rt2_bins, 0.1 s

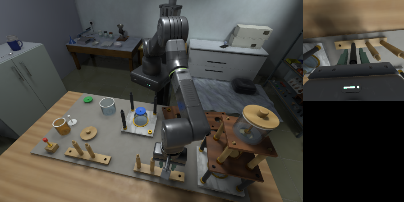R 606 449 99, 0 0 -100, 39 -92 0, 34. Base. Camera 837 521 655, -62 -41 -67, -57 82 2

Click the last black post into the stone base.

0 128 128 126 128 128 128 175 128 128 128
